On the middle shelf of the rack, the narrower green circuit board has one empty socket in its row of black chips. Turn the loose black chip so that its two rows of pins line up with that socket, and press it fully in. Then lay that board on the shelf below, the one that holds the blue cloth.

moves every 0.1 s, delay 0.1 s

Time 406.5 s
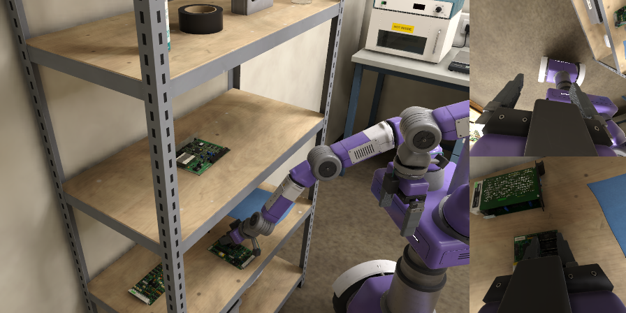C533 R495789554445571544562500578036e576691539 L596665439500600500482500598094e668585434

hold
hold
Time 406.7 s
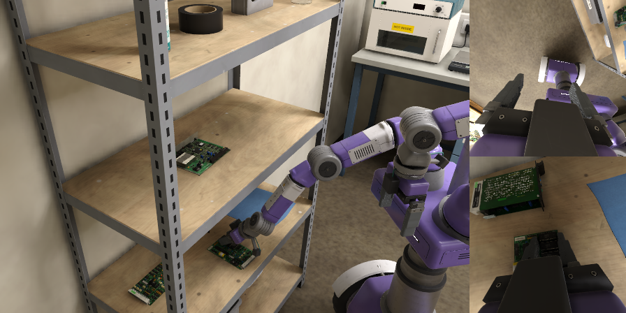C533 R495789554445571544562500578047e576691539 L596665439500600500482500598094e668585434

hold
R500498499
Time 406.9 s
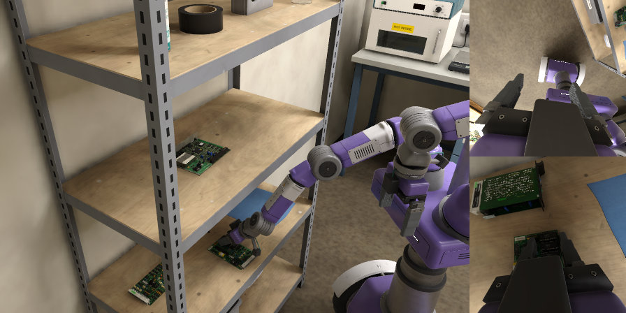C533 R495789554445571544562500578049e576691539 L596665439500600500482500598094e668585434

R500493499
R502488497
